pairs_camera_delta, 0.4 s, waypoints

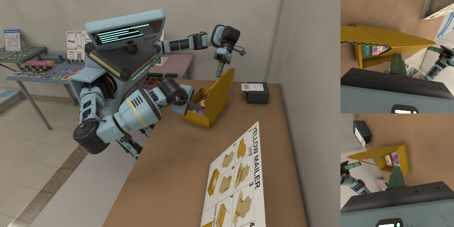R 94 -31 875, 45 23 86, -34 94 -7, 0. L 245 -197 1032, -28 96 8, -50 -8 -86, 0. Base. Camera 720, -12 -78 -62

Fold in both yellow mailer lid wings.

R: position x=+17 y=+2 z=-8 grip=+1 | L: position x=-19 y=-37 z=-12 rotation rx=+0.7 ry=-0.5 rz=-0.4 grip=+1 | base forward=+0 left=+0 turn_left=+0.0
